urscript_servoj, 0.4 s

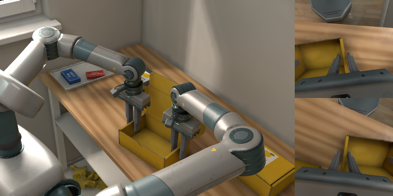R joints 106 28 -106 101 -78 79 -111, 604 -114 54, 1 0 -100, -2 100 0, 28. L joints 102 28 -101 101 -81 83 -107, 598 107 53, 0 -1 -100, -2 100 -1, 28. Torso joints 537. Base. Camera -235 -704 1034, 60 54 -59, 68 -73 3
servoj([1.8430, 0.4917, -1.8442, 1.7549, -1.3675, 1.3855, -1.9455]) # right
rq_move(199) # right
servoj([1.7841, 0.4970, -1.7586, 1.7709, -1.4091, 1.4429, -1.8752]) # left
rq_move(200) # left
set_torso([0.537])
set_base([0.000, 0.000, 0.0000])

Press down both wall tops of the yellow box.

servoj([1.9090, 0.5148, -1.8092, 1.7525, -1.3002, 1.4509, -1.9711]) # right
servoj([1.8511, 0.5199, -1.7230, 1.7693, -1.3382, 1.5065, -1.8983]) # left
set_base([0.000, 0.000, -0.0002])
